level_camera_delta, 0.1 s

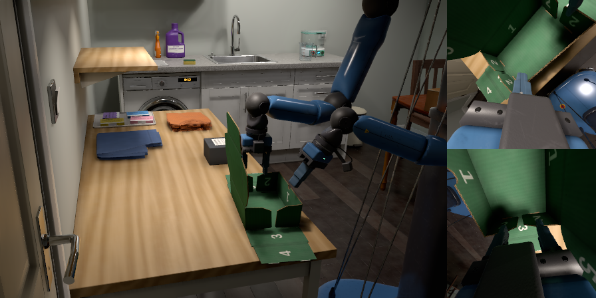R 109 539 1268, -1 100 0, -99 -1 -16, 60. L 216 507 1114, -54 84 2, 63 39 68, 0. Base. Camera 626, 0 34 94, 100 -1 0

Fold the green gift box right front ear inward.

R502509499500500500501 L499503434507468482500 B500500500
